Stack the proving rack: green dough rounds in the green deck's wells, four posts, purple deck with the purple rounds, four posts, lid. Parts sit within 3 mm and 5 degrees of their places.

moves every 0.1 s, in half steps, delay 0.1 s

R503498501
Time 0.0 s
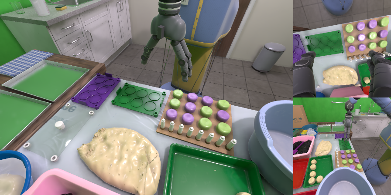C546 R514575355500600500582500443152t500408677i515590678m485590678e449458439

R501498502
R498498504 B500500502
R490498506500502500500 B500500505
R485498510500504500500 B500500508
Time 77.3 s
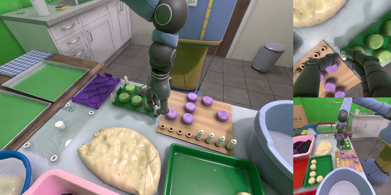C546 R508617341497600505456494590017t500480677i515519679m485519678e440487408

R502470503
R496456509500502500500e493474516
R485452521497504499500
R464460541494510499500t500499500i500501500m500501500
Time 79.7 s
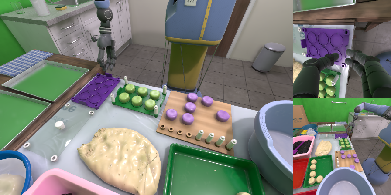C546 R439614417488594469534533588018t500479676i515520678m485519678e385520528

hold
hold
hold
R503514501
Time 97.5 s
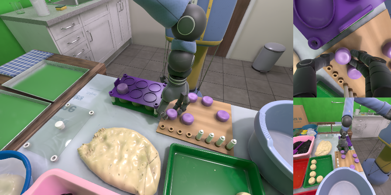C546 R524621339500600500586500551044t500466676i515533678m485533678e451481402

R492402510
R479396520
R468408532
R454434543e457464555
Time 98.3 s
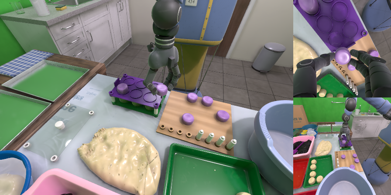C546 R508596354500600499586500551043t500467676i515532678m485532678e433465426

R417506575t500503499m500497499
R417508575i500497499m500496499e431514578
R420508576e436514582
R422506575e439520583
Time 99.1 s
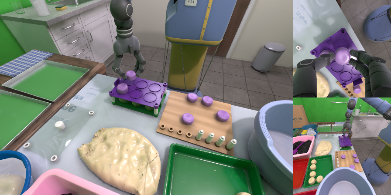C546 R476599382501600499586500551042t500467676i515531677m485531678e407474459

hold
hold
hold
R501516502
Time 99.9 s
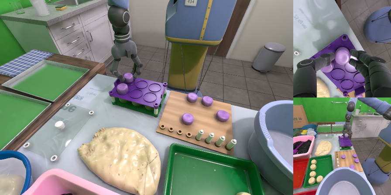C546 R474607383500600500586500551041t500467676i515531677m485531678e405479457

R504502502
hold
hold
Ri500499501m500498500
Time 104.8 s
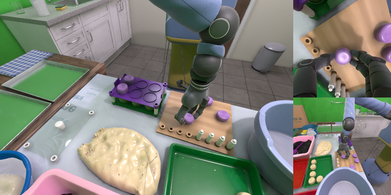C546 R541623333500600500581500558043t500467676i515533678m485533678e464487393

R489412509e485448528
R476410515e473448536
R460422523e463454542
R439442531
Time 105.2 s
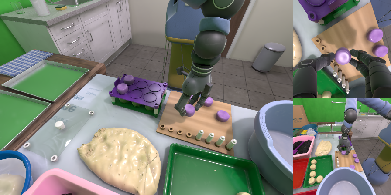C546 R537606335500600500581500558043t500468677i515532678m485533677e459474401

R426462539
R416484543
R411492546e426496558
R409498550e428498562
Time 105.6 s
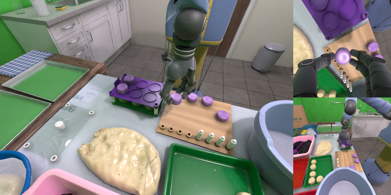C546 R521599342500600500581500558042t500468677i515532678m485533677e444471413

R408498548e427500564
R408498548t500503499i500496499m500497500e428506566
R408498548e431506567
R411500546e435506569
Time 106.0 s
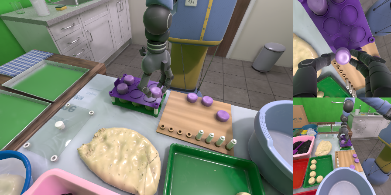C546 R504599351500600500581500558042t500468677i515532678m485532677e433471423

R419498541e443508564
R438498534e457512548
R462496522e472506531
R481496512e488502515
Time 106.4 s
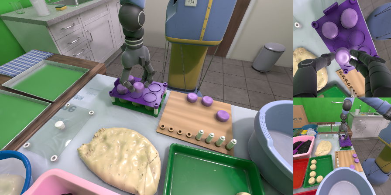C546 R486599360500600500581500558041t500468676i515531678m485532678e420472438

Re496502505
hold
hold
R503518501
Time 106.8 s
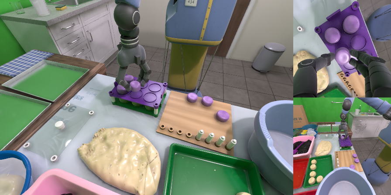C546 R484599361500600500581500558041t500468676i515531678m485531678e419472439

R503538501
R503542501
R503530501
hold
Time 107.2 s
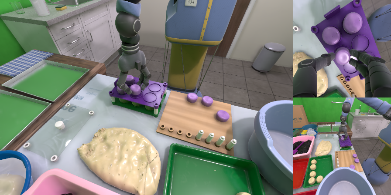C546 R484607361500600501581500558041t500468676i515531678m485531678e419476436

R501502502
hold
hold
R503496501i500498500
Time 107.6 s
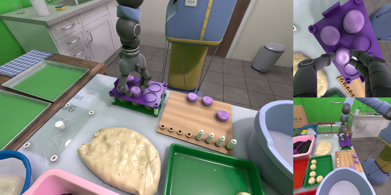C546 R484608361500600500581500558040t500468676i515531678m485531678e419477436

Rt500501500i500499500m500499500
Rt500499500i500501500m500501500
Rt500498500i500502500m500502500
Rt500496500i500504500m500504500
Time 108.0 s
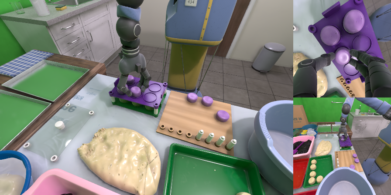C546 R484608361500600500581500558043t500467677i515532678m485532678e419477436

Rt500495500i500505500m500505500
Rt500495500
hold
R503494501
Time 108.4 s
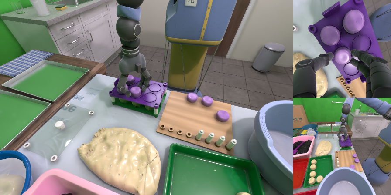C546 R484608361500600500581500558053t500462677i515537678m485537678e419477436

R503480501i500501500m500501500e500490504
R507464503e500478512
R524460504
R548466505
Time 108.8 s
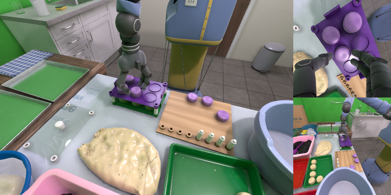C546 R486602361500600500581500558054t500461677i515537678m485537678e420473437

R578482503
R599494504e542494450
R610502507e549496443
R612502510e554494443
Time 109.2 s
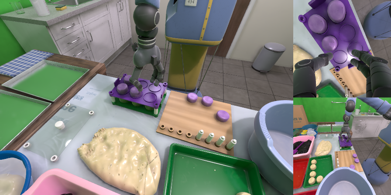C546 R504601362499600500581500558054t500461677i515537678m485537678e429471427

R613502507e555502440
R610502507e557502441
R611504508e562506440
R611504508e566504443
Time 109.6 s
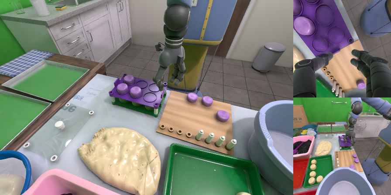C546 R524602363499600500581501558054t500461677i515537678m485537678e439470417

R610510507e568508443
R606518507e568516443
R591538507e559530444
R571552505499498498500e546540450
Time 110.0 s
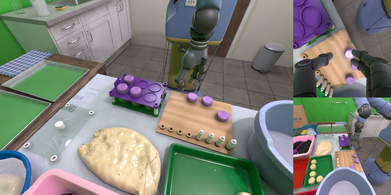C546 R548606365499600500581500558054t500461677i515537678m485537678e459472402

R542552502e527542464
R518542503e511536479
R504524502e497522492
hold
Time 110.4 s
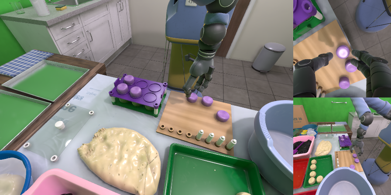C546 R554616365500600500581500559054t500461677i515537678m485537678e463478397

hold
hold
R503514501
R503532501
R503540501
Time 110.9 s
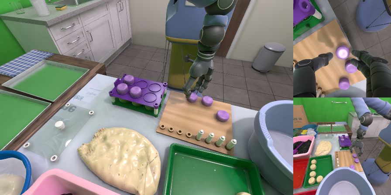C546 R554618365500600500581500559054t500461677i515537678m485537678e463481395

R503532501t500504500i500496500m500496500
R503516501t500505500i500495500m500495500
R502506503t500505500
Rt500504500i500495500m500495500
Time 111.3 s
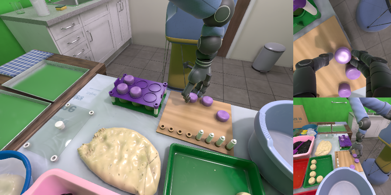C546 R554623365500600500581500559049t500464677i515535678m485535678e463484394

Ri500499500m500499500
Rt500503499i500498500m500499500
Rt500503499
R501496502t500505499i500496499m500497499
R501478502
R499456503e495470515
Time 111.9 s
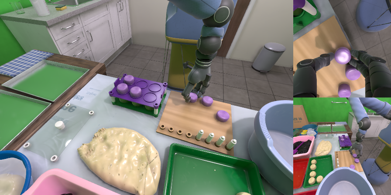C546 R554623365500600500581500559044t500467676i515533678m485532678e463484394

R490428504e485450528
R477410505e470442542
R451414512e447450554
R426434518e432464561
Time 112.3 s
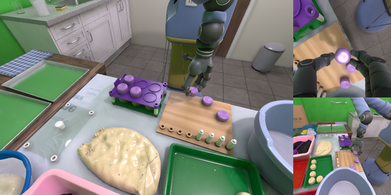C546 R550609366500600499581500559043t500467676i515533678m485532678e457472403

R406460519e419480567
R395480521e414494570
R391490521e413502573
R390490524e416504576
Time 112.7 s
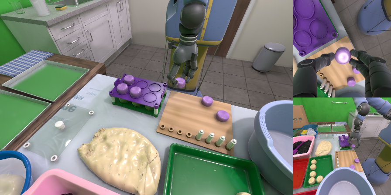C546 R530601369501600500581500559042t500468676i515532678m485532677e439469418

R390492524e418508577
R390492524e422510579
R392492523e428510581
R401494522e437512577
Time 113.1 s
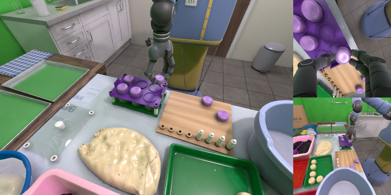C546 R506600374501600500581500559042t500468676i515532678m485532677e423471435

R421494516e453510560
R448494511
R477496505
hold
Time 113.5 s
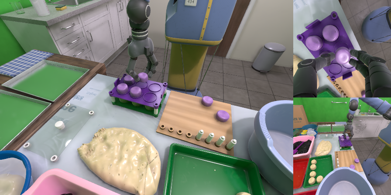C546 R491600377501600500581499559041t500468676i515532678m485531677e415472444

R503496501
hold
Rm500497500
hold
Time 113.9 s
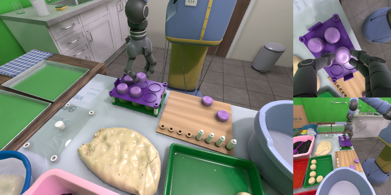C546 R490600377500600500581500559041t500468676i515532678m485531677e415472444

R503508501i500497499
R503528498i500496500
R503538498t500503499
R503534501t500504499i500497500
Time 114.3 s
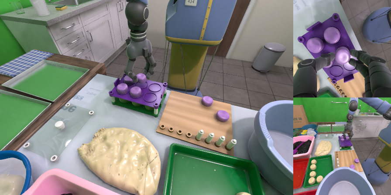C546 R491602377500600500581500559041t500468676i515531678m485531678e415474443

R501520502
R502508503
hold
hold
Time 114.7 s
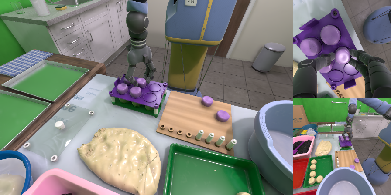C546 R490608377500600500581500559040t500468676i515531678m485530678e415477441

hold
R503496501t500502500i500498500m500499500
Rt500499500i500499500m500499500
Rt500498500i500502500m500502500
R503496501t500497500i500503500m500503500
Rt500496500i500505500m500505500
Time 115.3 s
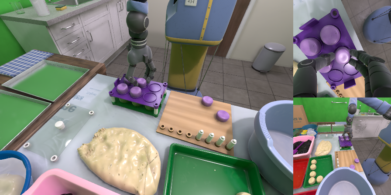C546 R491608377500600500581500559043t500467676i515532678m485531678e415477441

Rt500495500i500505500m500505500
Rm500504500
hold
R501494502
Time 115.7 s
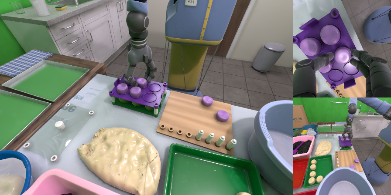C546 R491608377500600500581500559053t500462677i515537678m485536678e415477441

R501480502e501488509
R506466501
R526460496
R549466491
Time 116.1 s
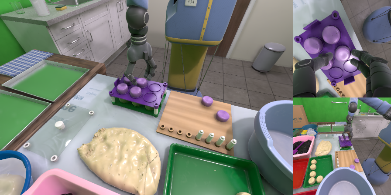C546 R492602377500600500581500559053t500461676i515537678m485537678e416473442

R577480483500498500500
R598494479500496500500e560488430
R607502475500494500500e571488421
R610502476500492500500
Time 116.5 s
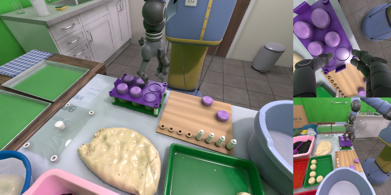C546 R510600372500600500579500561053t500461676i515537678m485537678e429469428

R611502478500492500500
R608502477500494500500e578500428
R610502476499494498500e578502432
R610502476499492498500e578504437
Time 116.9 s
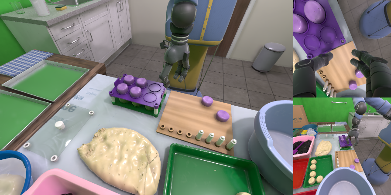C546 R533601367499600500576500565054t500461676i515537678m485537678e446468412

R608502477499492498500e580508439
R610502476500492500500e585508440
R608508477500494500500e586514442
R606518477499494498500e584522445
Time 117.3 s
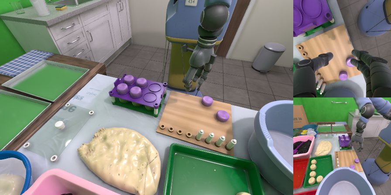C546 R553602362499600500573500569054t500461676i515537678m485537678e460469403

R589536480499494498500e573532450
R569552485e555542456
R540554492499496498500e536542468
R518542498e516534481
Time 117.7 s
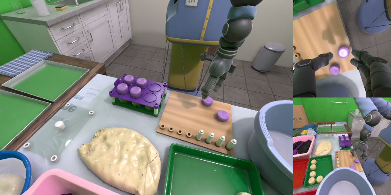C546 R570612358499600501570500571054t500461676i515538678m485537678e479476390

R506522501
hold
hold
hold
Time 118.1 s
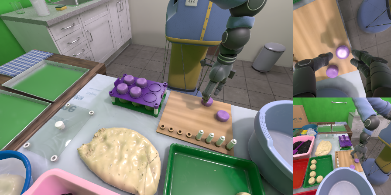C546 R571615358500600500570500572054t500461676i515537678m485537678e479478389

R503516501
R500534500
R500540500
R501532502t500504500i500495500m500496500
